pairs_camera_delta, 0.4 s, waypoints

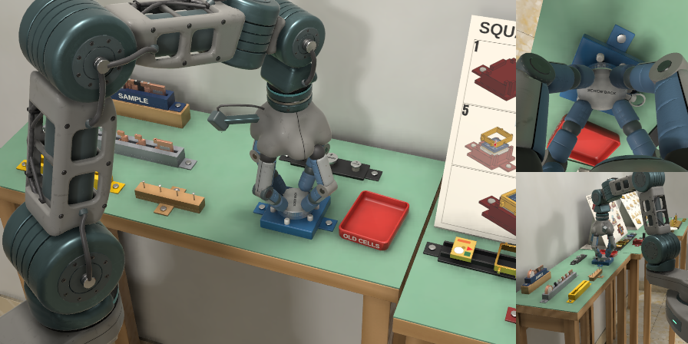R 49 30 1233, 4 78 63, 67 -49 56, 34, tips 0 -23 155, 23 0 155, 0 29 156, -29 0 155. Camera 847, -5 -78 -63

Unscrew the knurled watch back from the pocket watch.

position x=+5 y=+3 z=+4 rotation rx=-2.1 ry=-40.4 rz=-32.8 grip=-14 thumb thumb_x=+0 thumb_y=+18 thumb_z=-9 index index_x=-28 index_y=+0 index_z=-16 middle middle_x=+0 middle_y=-29 middle_z=-16 ring ring_x=+28 ring_y=+0 ring_z=-15
